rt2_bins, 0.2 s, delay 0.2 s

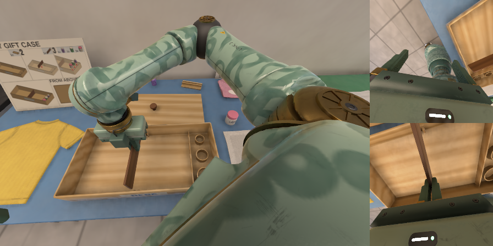R 392 -93 125, -1 0 -100, -70 -71 0, 5. L 381 198 232, 1 0 -100, -1 -100 0, 110. Base. Head -48 52. Camera 148 -56 491, 41 -46 -79, -74 -67 0

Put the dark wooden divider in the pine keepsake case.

0 129 129 121 128 128 128 255 128 128 128 128 128 128 0 128 128 128 128 128
